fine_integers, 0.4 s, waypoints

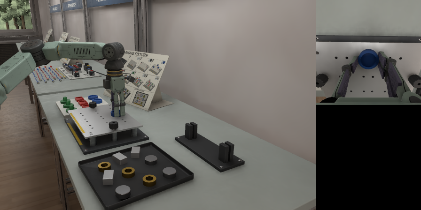R 706 -82 937, 0 0 -100, -17 -99 0, 52. Base. Camera 179 -1015 1305, 59 74 -31, 78 -63 0
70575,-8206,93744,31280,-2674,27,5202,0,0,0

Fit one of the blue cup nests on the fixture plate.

70605,-8187,93715,31287,-2732,86,6322,-20,46,0
